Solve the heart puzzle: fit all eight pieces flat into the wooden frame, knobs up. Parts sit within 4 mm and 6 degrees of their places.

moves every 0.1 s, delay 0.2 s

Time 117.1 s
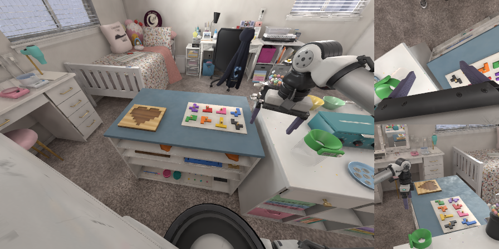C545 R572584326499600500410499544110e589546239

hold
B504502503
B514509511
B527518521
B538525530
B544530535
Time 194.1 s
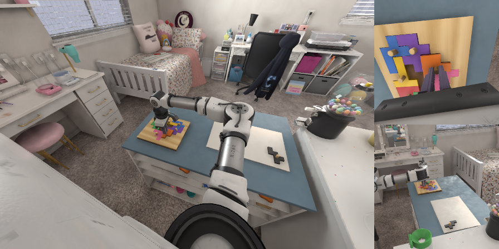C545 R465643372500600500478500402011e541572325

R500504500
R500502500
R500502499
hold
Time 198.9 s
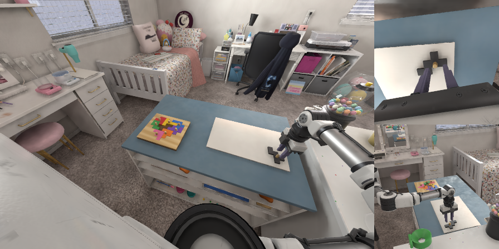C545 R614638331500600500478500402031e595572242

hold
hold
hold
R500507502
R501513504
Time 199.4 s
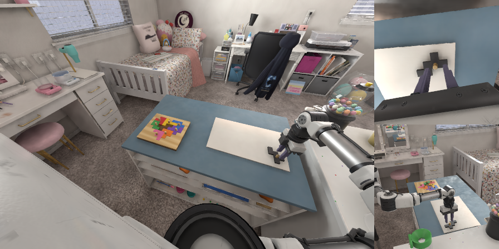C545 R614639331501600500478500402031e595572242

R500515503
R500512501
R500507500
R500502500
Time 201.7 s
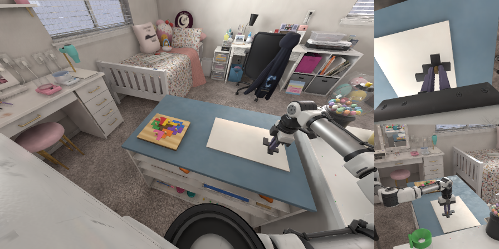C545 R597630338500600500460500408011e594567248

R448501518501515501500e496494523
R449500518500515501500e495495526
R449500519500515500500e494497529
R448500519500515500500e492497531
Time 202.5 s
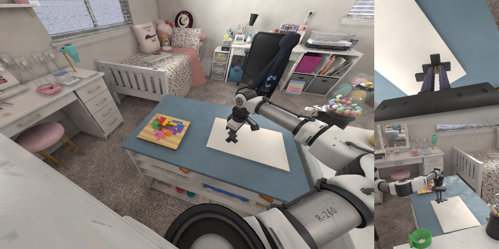C545 R552630355501600500424501436011e589563272

R448500518501515500500e481498537
R449500518501515500500e478496537
R449500519500515501500e475498538
R448500519500515501500e473499537
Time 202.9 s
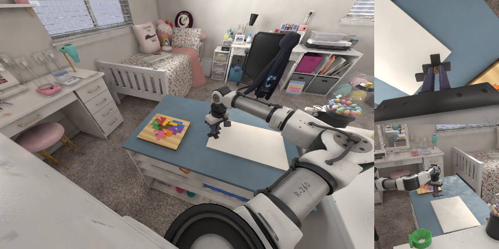C545 R529630363501600500411501455011e581562289

R448500518501515500500e471499535
R448500518501515500500e468499534
R449500519501516500500e466501533
R449500519501516501500e464500531
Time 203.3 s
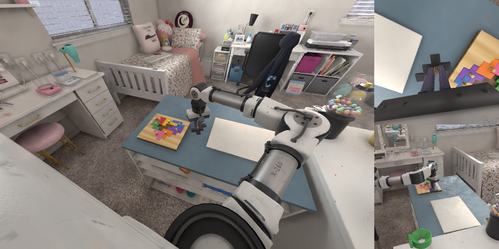C545 R507630371501600500403501476011e568561305

R448500518501515501500e462501529
R448500518500515500500e458502528
R449500518500515500500e456503526
R450501518501514500500e456502522
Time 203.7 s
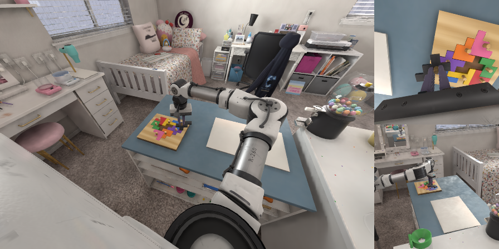C545 R484630379500600499400500500011e551562318

R453502517501513500500
R460504514501512500500
R469508511501510501500
R481512507501506501500
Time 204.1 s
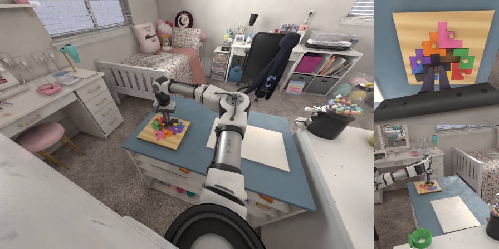C545 R464631386501600499402501520011e532564327

R491514504
R497510501e497502501
R499505500500500500500
R500501500
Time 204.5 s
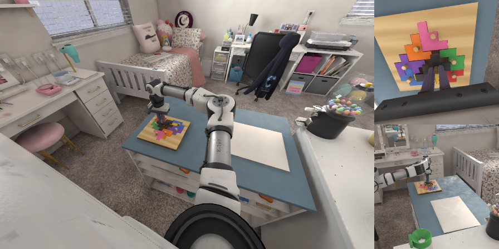C545 R459637388500600500403500525011e527567329

hold
hold
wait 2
R500506499
R500512499
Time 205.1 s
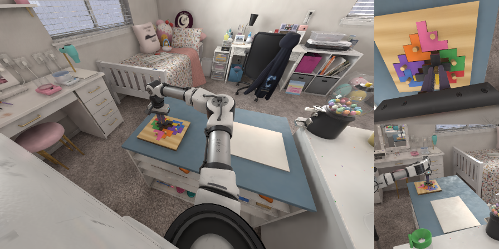C545 R459637389500600500403500526011e527567329

R500514499
R500511500
R500508500
R500507500
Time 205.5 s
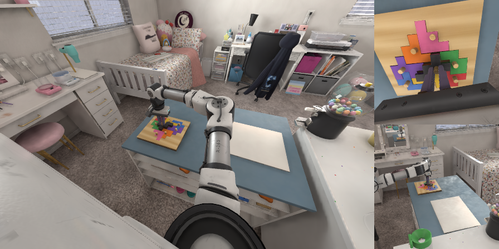C545 R459641388500600500403500526011e527570330

R500507500
R500509500
R500509500
R500508501
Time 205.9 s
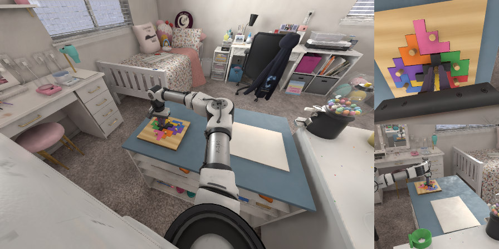C545 R459643388500600500403500525012e527571330

hold
hold
R500497501
R500487501e499489499
R500482500
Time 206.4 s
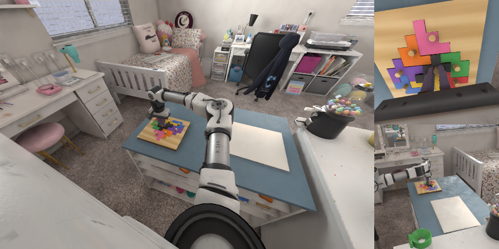C545 R459644388500600500403500525012e527571330

R500483499
R500490500
R500496501
hold
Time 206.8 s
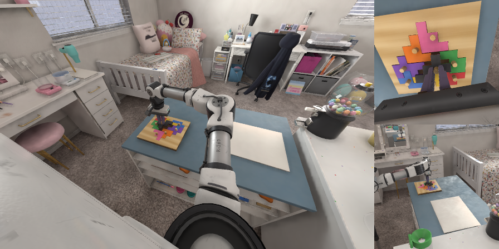C545 R459637388500600500403500525011e527567329

hold
hold
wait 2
R500500500495500501500
R500500500491500503500
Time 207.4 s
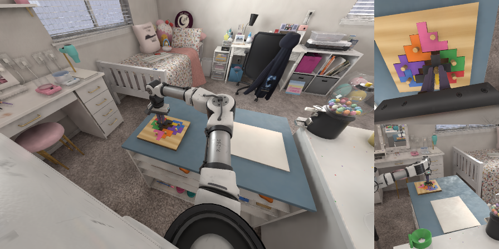C545 R459636388500600500403500525011e527567329

R499500499489500503500
R500500499490500503500
R500500499494500502500
hold
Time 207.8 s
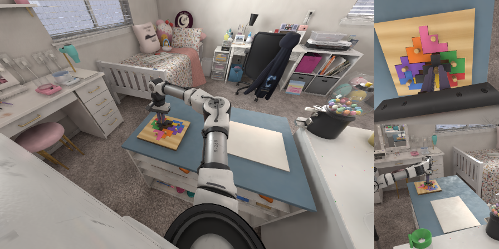C545 R459636388496599485403500525011e523571331

hold
hold
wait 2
R500506501
R500512501500499500500
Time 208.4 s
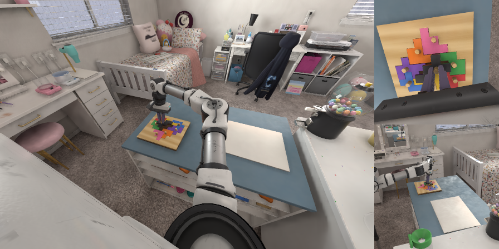C545 R459636388495599484403499525011e523572331

R499515501
R499513500
R500509500e498501501
R501507500
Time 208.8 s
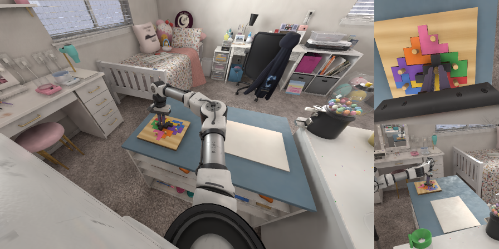C545 R458642388495599484403499525011e522575331

R500506500
R500505500
R500504500
R501503500
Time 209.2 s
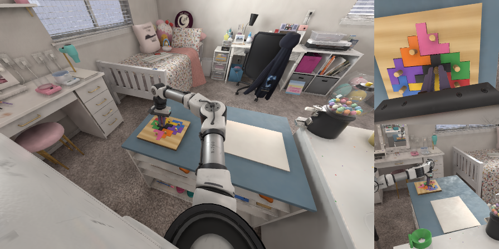C545 R458644388495599484403499525011e522575331

hold
hold
R500502500500500500520
hold
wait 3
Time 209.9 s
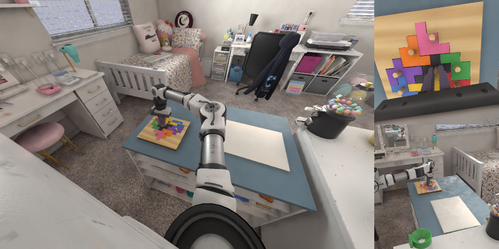C545 R458645388495599484403499525011e522575331

hold
hold
hold
R500491500
R500481500
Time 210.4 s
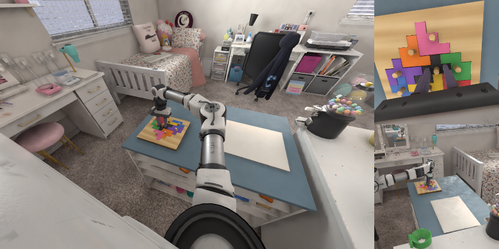C545 R458645388495599484403499525031e522576331

R501469499
R501461496e503478498
R503458490e509476496
R505460485499501500500e513477494
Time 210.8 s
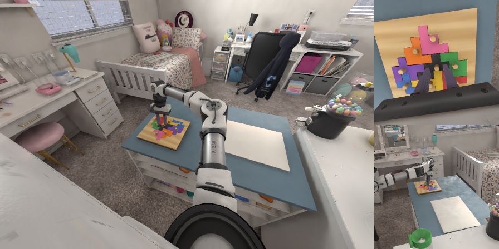C545 R459635388495599484403499525031e523569330

R506467483e515480493
R504474485
R503482489
R502489492
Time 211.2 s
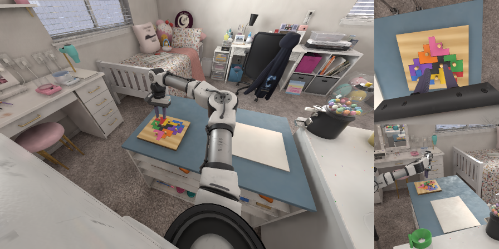C545 R461620381495599484403499525031e529561328

R502495496
hold
hold
hold
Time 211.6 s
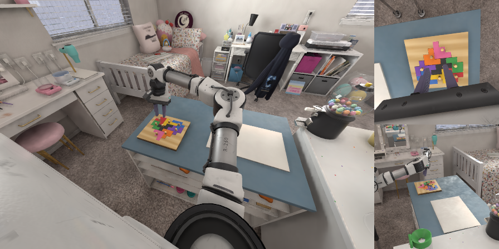C545 R462615379495598483403499525031e531560327

hold
hold
hold
hold
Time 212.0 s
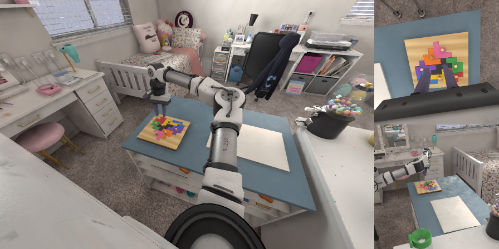C545 R462615379495598483403500525031e531560327

hold
hold
hold
